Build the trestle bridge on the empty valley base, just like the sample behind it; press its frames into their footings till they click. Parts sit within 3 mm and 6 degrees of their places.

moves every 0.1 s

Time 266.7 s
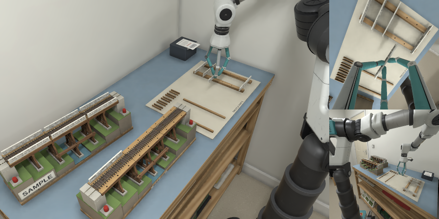C541 R558677512500600500579500439011t500497699i514508701m486508700e637561520

R456476440
R457476440
R457476440
R457476439499500499500
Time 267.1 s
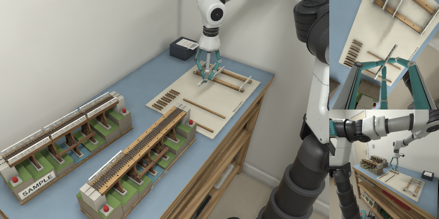C541 R544670494501600500579499439011t500497699i514508701m486508700e623565524

R457476439
R457476439
R457477439
R457477439499500499500
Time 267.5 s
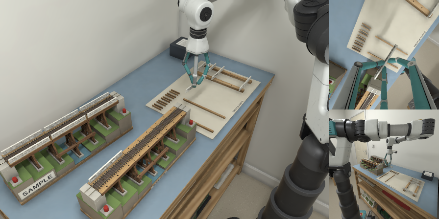C541 R530663475502600499579498439011t500497699i514508701m486508700e602574526

R457480439
R456484438e424524486
R456489437e423521479
R456493436
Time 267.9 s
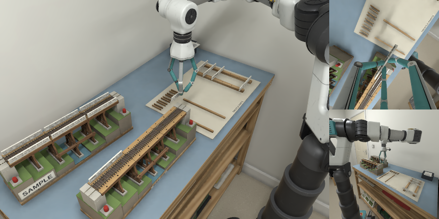C541 R515658456503600498579496439011t500497699i514508701m486508700e577582523

R456496437
R456497437499500500500
R456498437
R457498437
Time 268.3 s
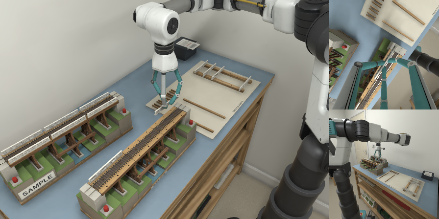C541 R501658436504600497579495439011t500497699i514508701m486508700e553588511

R457498437
R457498438500500500500
R459498441
R463499445e458502451
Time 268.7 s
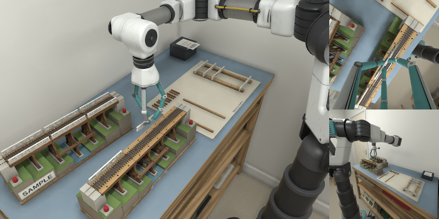C541 R487658417504600497579495439011t500497699i514508701m486508700e534592495

R469501453
R475504462
R484508475
R491510486
